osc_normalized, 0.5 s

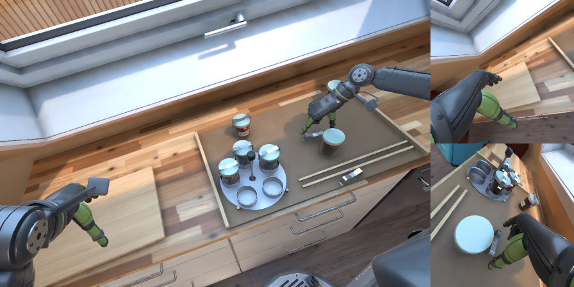R 468 -370 70, -1 -1 -100, 45 89 -1, 64, tips 14 -8 124, 15 100 125, 7 43 74, -10 40 66, -21 39 59. L 464 336 306, 0 0 -100, -100 0 0, 96, tips 15 12 123, 21 -106 124, 4 -106 125, -13 -107 122, -28 -104 102. Base. Camera 149 156 720, 60 -23 -77, -53 -84 -16

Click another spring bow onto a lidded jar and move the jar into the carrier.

[0.005, 0.015, -0.091, 0.007, -0.007, 0.000, -0.34, 0.000, 0.000, 0.000, 0.000, 0.000, 0.000, 0.000, 0.000, 0.000, 0.000, 0.000, 0.000, 0.000, 0.000, 0.000, 0.001, 0.002, -0.001, 0.000, 0.000, 0.000, -1.00, 0.000, 0.000, 0.000, 0.000, 0.000, 0.000, 0.000, 0.000, 0.000, 0.000, 0.000, 0.000, 0.000, 0.000, 0.000, 0.000, 0.000, 0.000]
